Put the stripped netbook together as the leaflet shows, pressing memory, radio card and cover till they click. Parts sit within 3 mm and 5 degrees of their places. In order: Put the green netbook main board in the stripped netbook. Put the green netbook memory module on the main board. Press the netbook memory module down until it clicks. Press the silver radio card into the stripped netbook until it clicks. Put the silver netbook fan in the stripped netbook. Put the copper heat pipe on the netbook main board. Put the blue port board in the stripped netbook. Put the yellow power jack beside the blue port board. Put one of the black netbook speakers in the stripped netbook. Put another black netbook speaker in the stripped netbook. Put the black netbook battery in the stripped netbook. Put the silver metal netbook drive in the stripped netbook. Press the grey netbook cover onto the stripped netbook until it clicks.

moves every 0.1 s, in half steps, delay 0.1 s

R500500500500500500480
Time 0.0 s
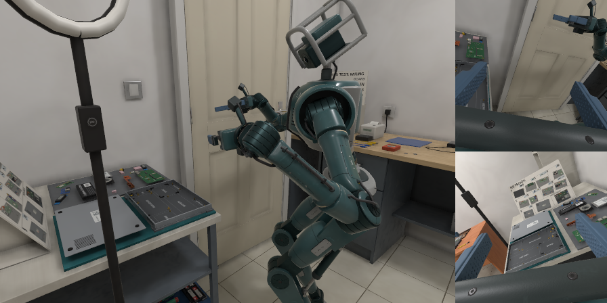C516 R495532534419507442445525580110e578566619 L502541428472514595595489529110e574580385

R501500502503500501500
R503502501508498499500
R505502502517498500500
R507502506523496499500
R508506510527494498500
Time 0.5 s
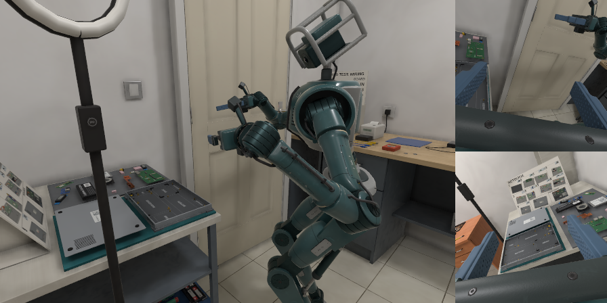C516 R496533534420513442444516581090e577561621 L502541428472514595595489529110e574580385

R508506510531494496500
R510506509529494492500
R513506510527496487500
R516516513522496480500
R517530515521494477500
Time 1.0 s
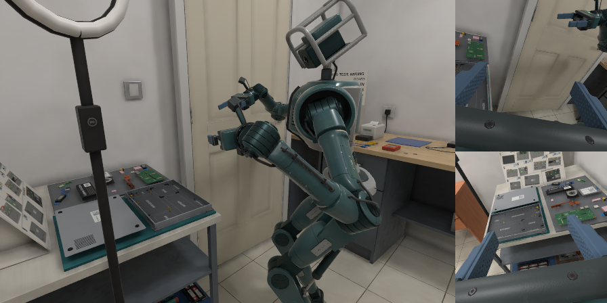C516 R499535537425535444440500580090e577549625 L502541428472514595595489529110e574580385

R517548515520494475500
R518564512518496475500
R517580510516496476500
R515590509514496481500
R511596511511496485500
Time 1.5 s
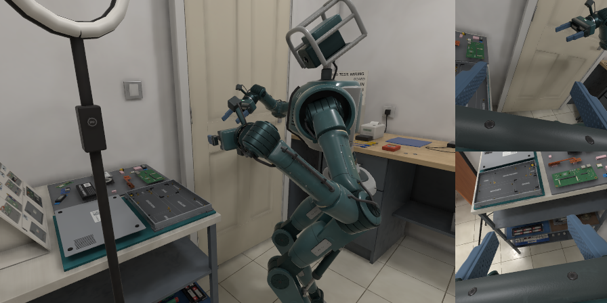C516 R503554541438559449436500577090e579548626 L502541428472514595595489529110e574580385

R510600509510498487500
R509598507511498489500
R509592505511498489500
R507574506507498491500
R506554504504498494500
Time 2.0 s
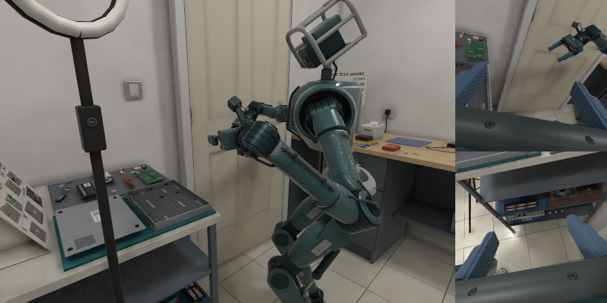C516 R506578542445569453435500576090e583555626 L502541428472514595595489529110e574580385

R503530503503500497500
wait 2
R500500500
hold
B500500501
B501501506
B503502516
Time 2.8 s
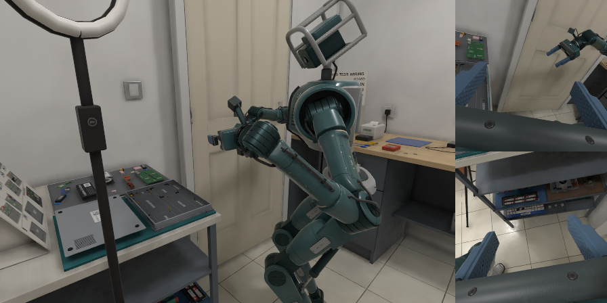C516 R506582542447571454434500575090e582556625 L502541428472514595595489529110e575580384

B506503527
B508504537
B509505546
B511506554
B512507562
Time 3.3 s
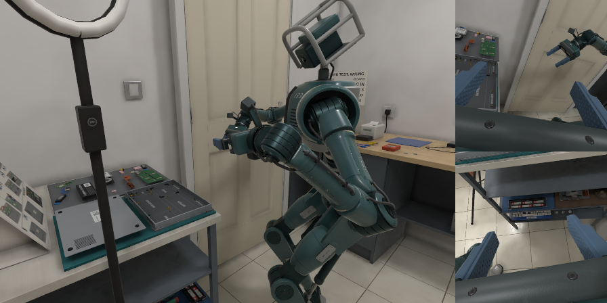C516 R497582529453571447425500566090e558556620 L508541415460514590590489542110e587580380

B514507568
B514508573
B515509577
B515509579
B516509579
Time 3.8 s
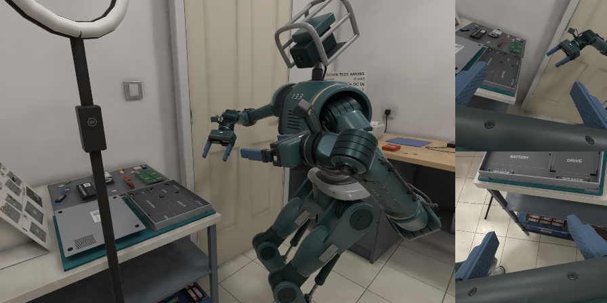C516 R483582497469571436410500544090e517556600 L525541390437514576576489565110e611580378

B516509578
B515508576
B514508571
B513508566
B512507560
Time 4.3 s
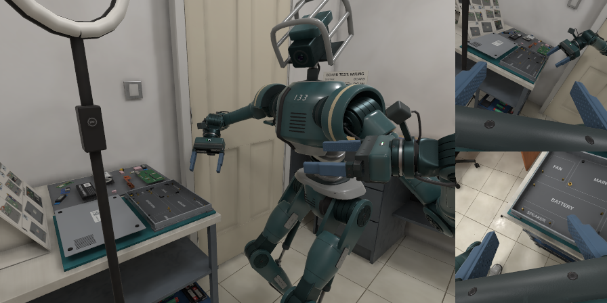C516 R479582460488571430401500516090e483556570 L549541370418514555554489583110e634580383

B510505553
B508504543
B507504534
B505503524
B503501513
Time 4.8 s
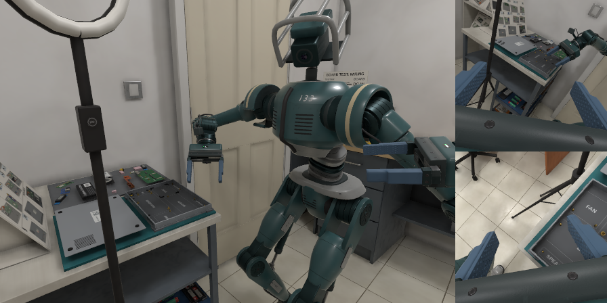C516 R481582439500571429400500499090e468556550 L566541361410514541539489591110e647580388

hold
hold
hold
hold
R490498513500504500495
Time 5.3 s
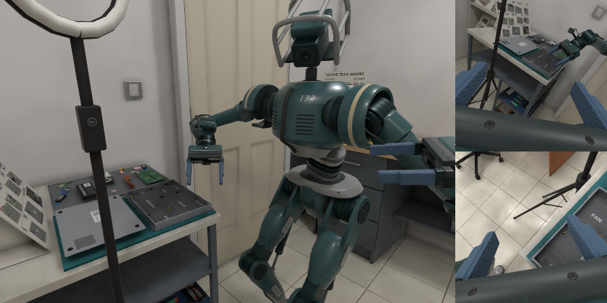C516 R482582437501571429400500498090e468556549 L567541361409514540538489592110e647580389

R477494529500510500500
R461490548500516500500
R448488564502520499500
R440488576502524499500
R438488581502526499500
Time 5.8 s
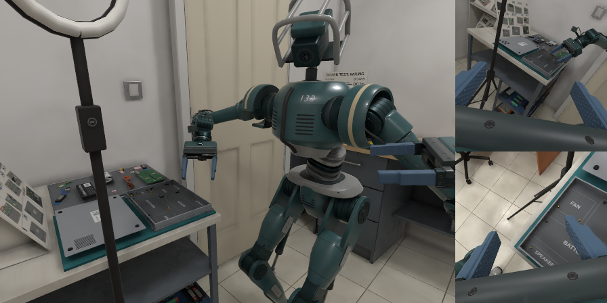C516 R472580449492571430401500511085e473546565 L567541361409514540538489592110e647580389

R436492582502526499500
R434496583502526499500
R434498583502528499500
R435500585503528501500
R435504585503526501500
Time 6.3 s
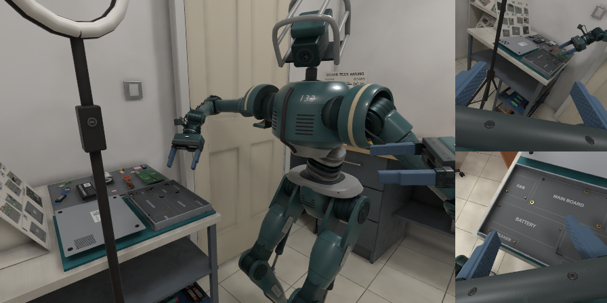C516 R454579471475572435407500536085e487530581 L567541361409514540538489592110e647580389

R435506585502526499500
R435506585500528500500
R435510585500528500500
R437516584502526499500
R439522583502526499500
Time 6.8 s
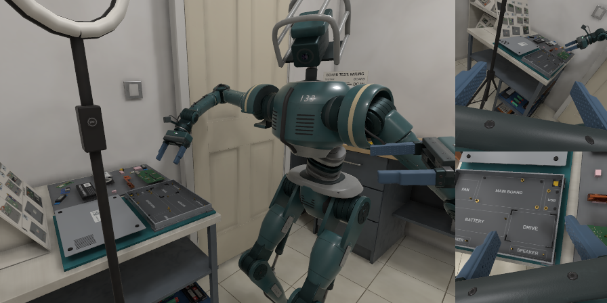C516 R436581494460573444419500559085e496519586 L567541361409514540538489592110e647580389

R440528580502526499500e510494504
R441534578502524499500e503504503
R445536572502522499500
R453534564502520499500
R469526545502514499500
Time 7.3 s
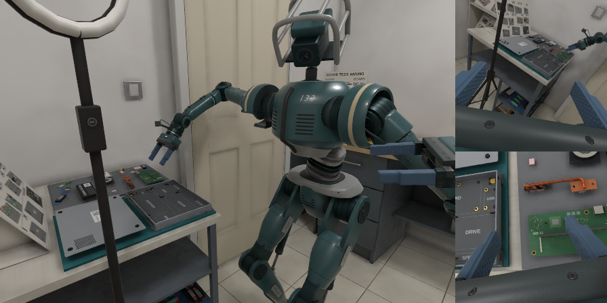C516 R419589514450574456434500575085e497518586 L567541361409514540538489592110e647580389

R483518526500510500500
R492508512
hold
hold
hold
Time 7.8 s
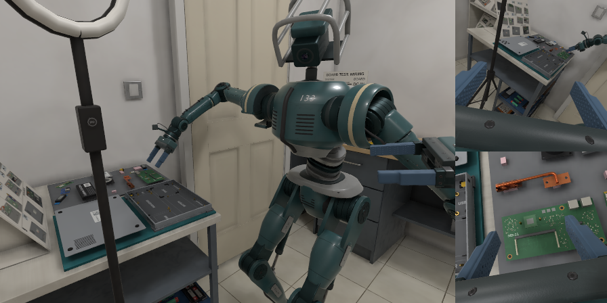C516 R416593519447574459439500579085e497519586 L567541361409514540538489592110e647580389

R500506500
R500514500
R502526499
R502532499
R502536499
R502536499
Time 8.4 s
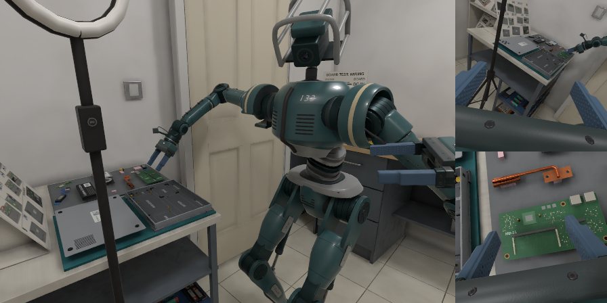C516 R416598519447574459439500579085e494521585 L567541361409514540538489592110e647580389

R500532500
R500526500
R500516500
R500508500
R500504500
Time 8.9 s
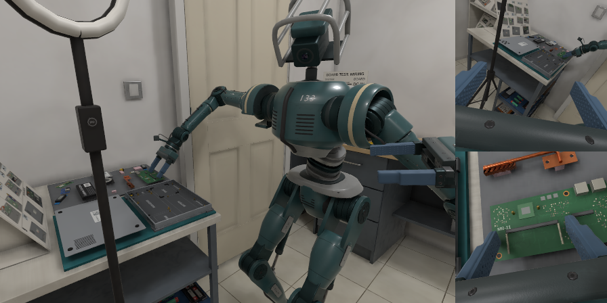C516 R416605519447574459439500579085e492524584 L567541361409514540538489592110e647580389

hold
hold
R500500500500500500477
hold
hold
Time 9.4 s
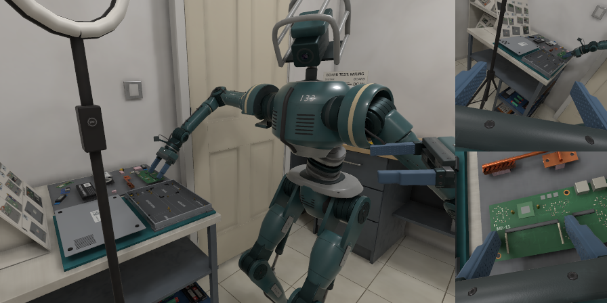C516 R416606519447574459439500579075e492524584 L567541361409514540538489592110e647580389

hold
hold
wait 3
R500492500
R500484500
R502472499
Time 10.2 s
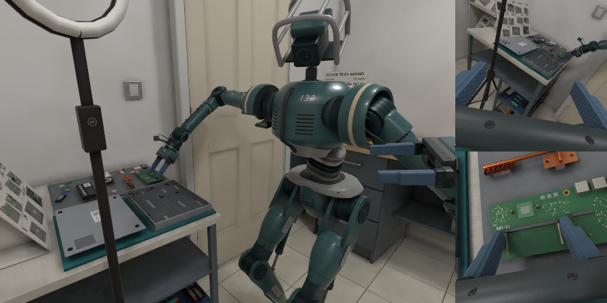C516 R416604519447574459439500579072e493523585 L567541361409514540538489592110e647580389

R501464493
R505462476
R512466456
R519472430
R524476410
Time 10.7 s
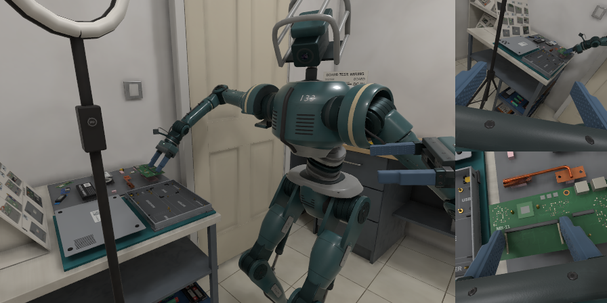C516 R419595510447574459439500579072e493523585 L567541361409514539538489592110e647580389

R527486401501500502500
R527492396
R529496396
R529498396
R529500396
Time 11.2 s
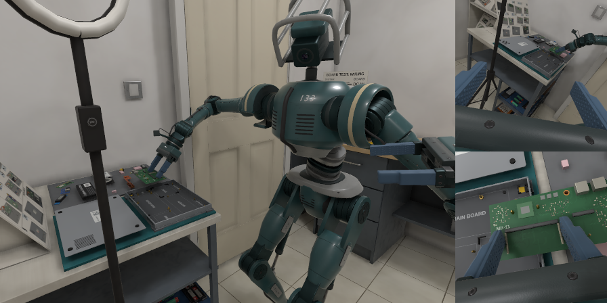C516 R427593482447574459439499579072e481538575 L567541361409514539538489592110e647580389

R531504395e447564427
R531508397e450558419
R529512400
R525520412
R520522432
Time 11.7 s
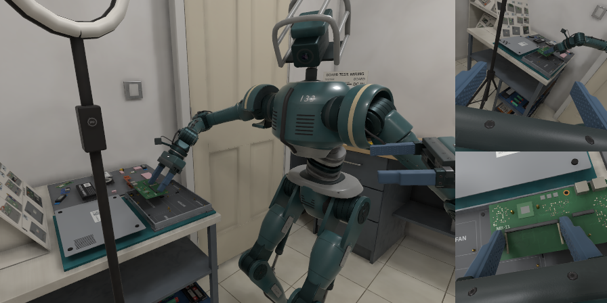C516 R435596455447574460439499579072e469554553 L567541361409514539538489592110e647580388

R513520458
R507516480
hold
hold
R500500500500502500500
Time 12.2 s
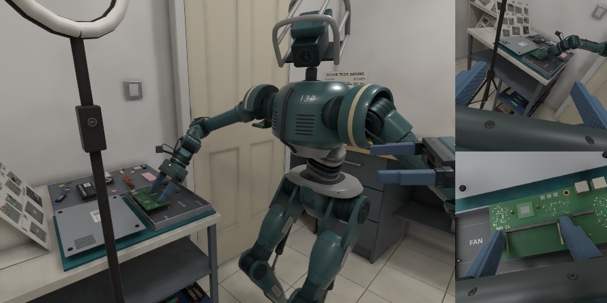C516 R437599450447574459439499579072e468558548 L567541361409514540538489592110e647580388

hold
hold
R500502500
R499504503
R499510503
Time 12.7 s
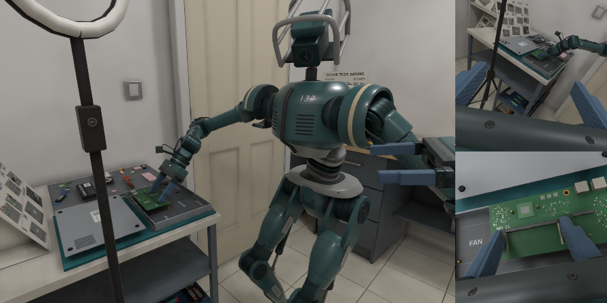C516 R437599450447574460440500580072e468559547 L567541361409514540538489592110e647580389

R501514502
R502516499
R500516500
R500514500
R500510500
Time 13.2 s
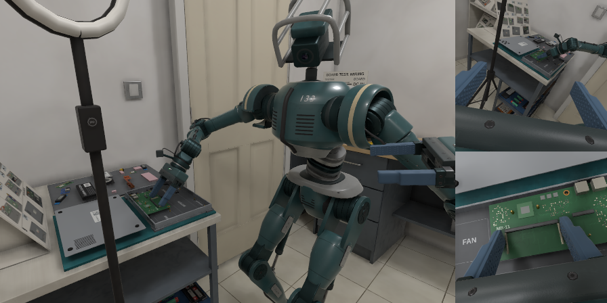C516 R437604450447574460440500580072e468560547 L567541361409514539538489592110e647580389

R500506500
hold
R500502500
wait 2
R500502500499498498510
R500502500500498500507
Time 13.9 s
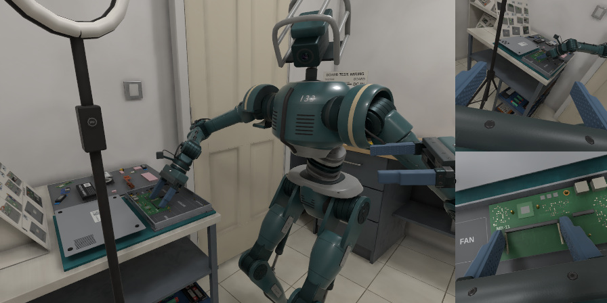C516 R437604450447574459439500580072e469560548 L567541361409514540538489592110e647580389

hold
hold
R500498500
R500494500
R500484500
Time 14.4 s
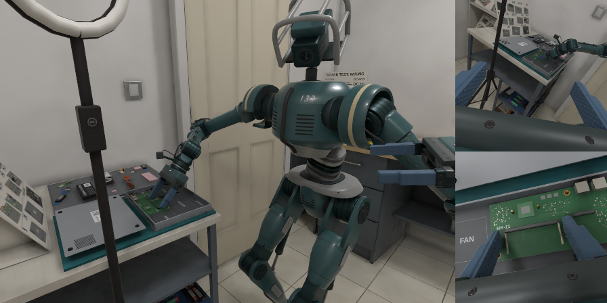C516 R437604450447574459439500579079e469560548 L567541361409514539538489592110e647580389

R498476501
R500472500
R500472500
R500476500
R498482501
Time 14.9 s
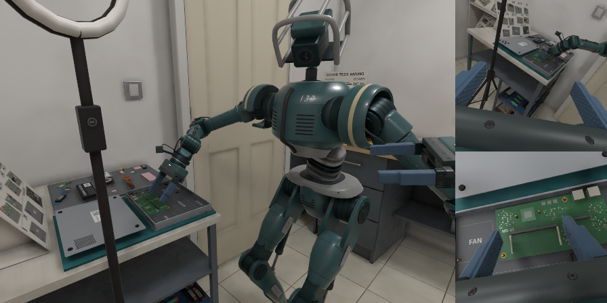C516 R437598450447574459439500579079e468558548 L567541361409514540538489592110e647580389

R500488500
hold
hold
hold
B500499502
B499496506
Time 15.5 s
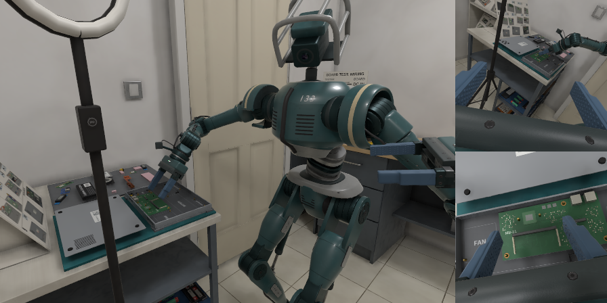C516 R437596450447574459439500579079e467557548 L567541361409514539538489592110e647580389

B499492513
B499487521
B499482528
B498479534
R498500501 B497475539
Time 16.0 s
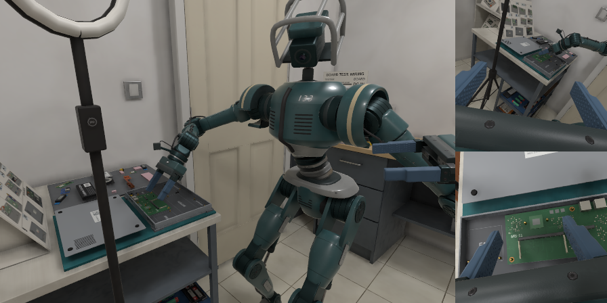C516 R437596445450574455433500574079e458557545 L572541366407514533531489594110e651580402

B497472545
B498469550
B498467553
B498465556
B497464559
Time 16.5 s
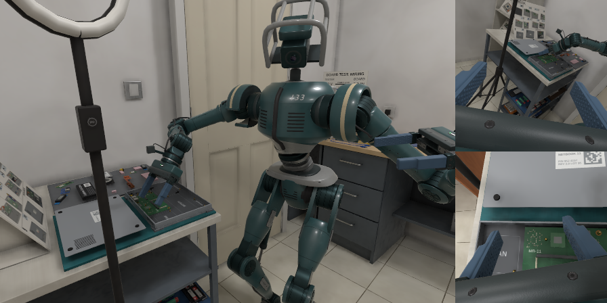C516 R436596434459574447421500561079e438557535 L584541381402514515514489598110e655580431

B497463560
B498462561
B498462561
B498463559
B497464557
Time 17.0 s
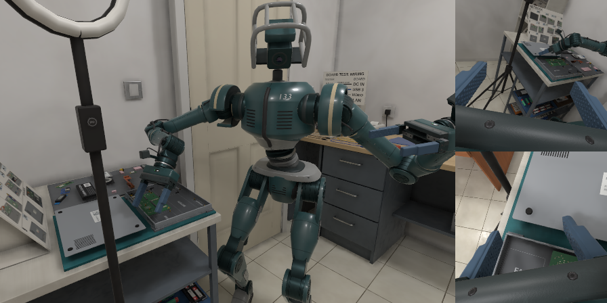C516 R439596419472574439409500541079e417557518 L595541402401514492491489599110e652580467

B497466554
B498469551
B498472546
B498475541
B498478536
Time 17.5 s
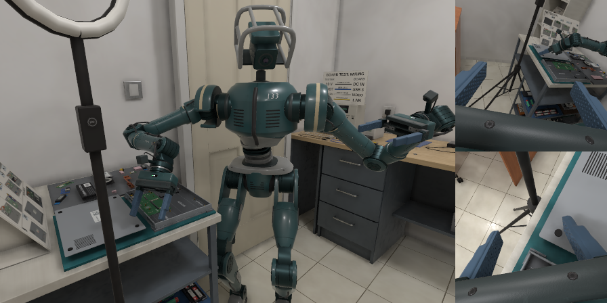C516 R443596408485574435403500523079e404557502 L600541421405514473472489595110e644580495

B498482529
B498486522
B499490516
B500494509
hold
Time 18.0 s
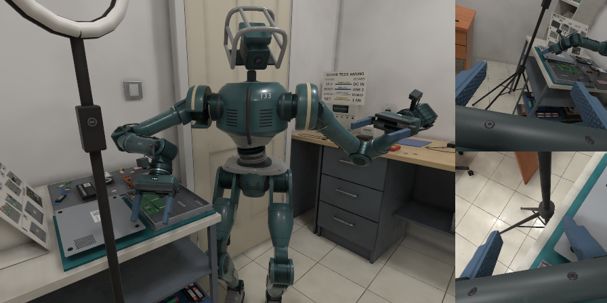C516 R446596403491574434401500514079e399557494 L601541430408514465463489592110e639580506

hold
hold
hold
hold
R487498510500506500500
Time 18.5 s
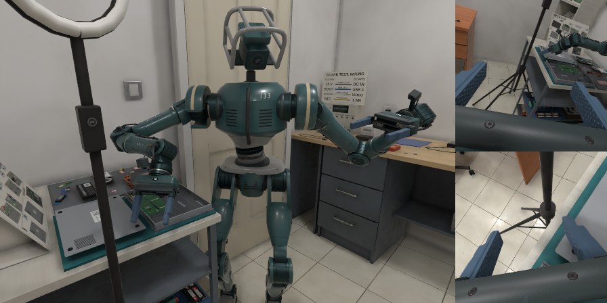C516 R446596403491574434401500514079e399557494 L601541430408514465463489592110e639580506

R470496523500512500500
R449494540498520501500
R431492554498528501500
R420488563498532501500
R416490569498534501500
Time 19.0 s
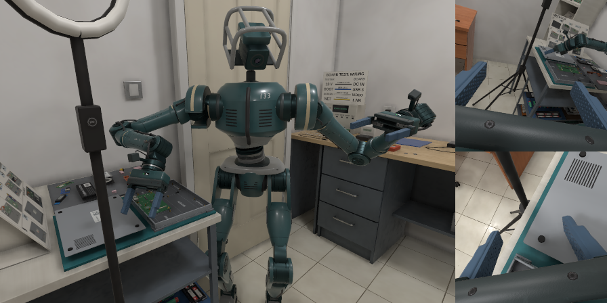C516 R431594414477573436406500534079e394551506 L601541430408514465463489592110e639580506

R412492570498534501500
R414492569498534501500
R414494569498534501500
R414496569498534501500
R412496570499536503500
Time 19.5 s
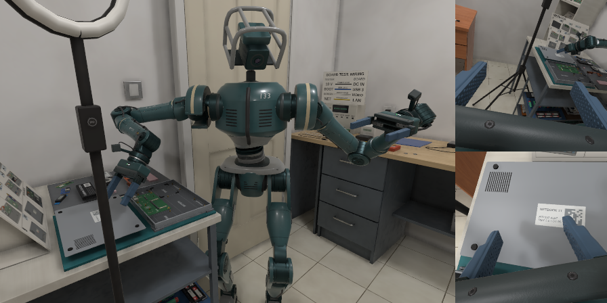C516 R407592433457572445422501562079e390537525 L601541430408514465463489592110e639580506

R413498572499536503500
R415498571499534503500
R415498573501534502500
R415500573500536500500
R415500573498536501500
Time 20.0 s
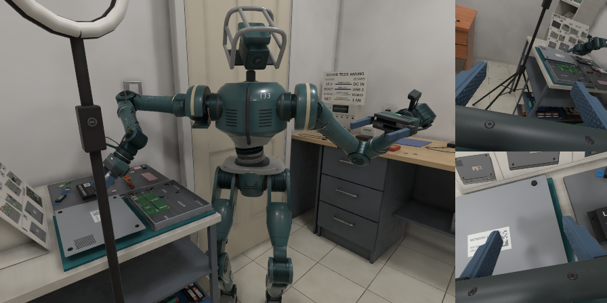C516 R383592453440571462446500584079e392522538 L601541430408514465463489592110e639580506

R415500573499534503500
R415502573501534502500e513470527
R416504575501536502500e512480523
R418506574499536503500e509484518
R417508572499534503500e507486512
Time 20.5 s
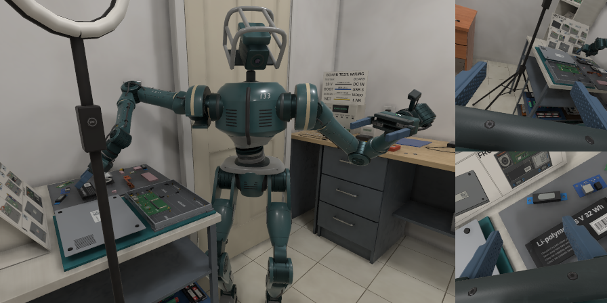C516 R360593472430569483477500597079e395514545 L601541430408514465463489592110e639580506

R417508572501534502500e506490509
R420510574501534502500
R420512575502534504500
R420514574502534504500
R422516573501534502500
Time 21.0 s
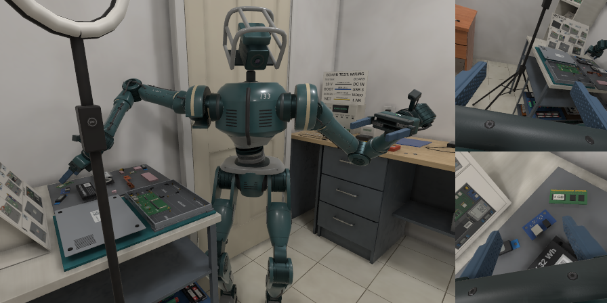C516 R337596492427568507509500600079e395513546 L601541430408514465463489592110e639580506

R429516565501532502500
R439516557499528503500
R457516539501518502500
R475510523501510502500
R491504510
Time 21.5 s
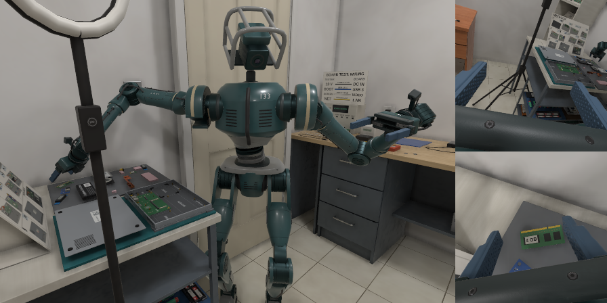C516 R322600505429567522530500595079e394517543 L601541430408514465463489592110e639580506

R499500503
R502500499500500500500
hold
hold
R499506503
R500512504500502500500
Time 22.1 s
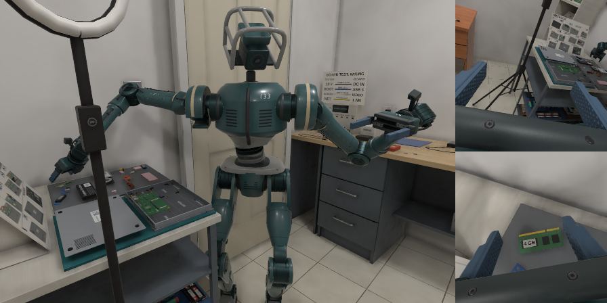C516 R322601505429567523531500595079e394517543 L601541430408514465463489592110e639580506

R500522506
R502530506
R502530504
R499524503
R500516500
